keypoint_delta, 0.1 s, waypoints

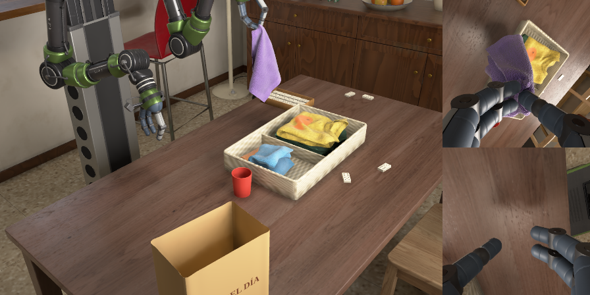R -243 712 1309, 0 100 0, -64 0 76, 33, tips 0 -25 146, 12 25 146, -12 24 146. L 105 459 1603, 29 94 -19, 92 -33 -22, 0, tips 0 11 145, 12 -4 146, -12 -4 146. Base. Camera 864, -2 51 86, 100 4 0

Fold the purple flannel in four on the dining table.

R496500498502500495497500503t500500500i500500500m500501500 L458507436491503497491502500t500471482i500522487m500524486 B500500500
